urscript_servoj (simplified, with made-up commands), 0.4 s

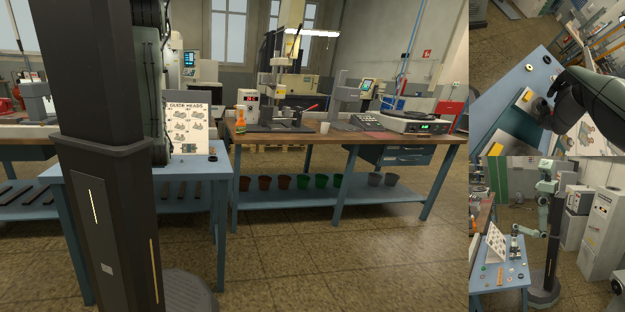R joints -38 -11 129 37 -102 -72, 244 280 937, 11 7 -99, -51 86 0, 12, tips 22 35 128, 23 79 130, 8 52 89, -13 48 79. Torso joints 733. Base. Camera -516 -535 1320, 87 33 -37, 37 -93 5
servoj([-0.6574, -0.1991, 2.2566, 0.6460, -1.7885, -1.2632])
rq_move(229)
set_thumb([0.022, 0.035, 0.128])
set_index([0.023, 0.079, 0.130])
set_middle([0.008, 0.052, 0.089])
set_ring([-0.013, 0.048, 0.079])
set_torso([0.733])
set_base([0.000, 0.000, 0.0000])

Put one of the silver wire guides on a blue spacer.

servoj([-0.6572, -0.1684, 2.3141, 0.6601, -1.8591, -1.2074])
set_thumb([0.022, 0.035, 0.129])
set_index([0.023, 0.078, 0.130])
set_middle([0.008, 0.053, 0.089])
set_base([0.000, 0.000, -0.0002])
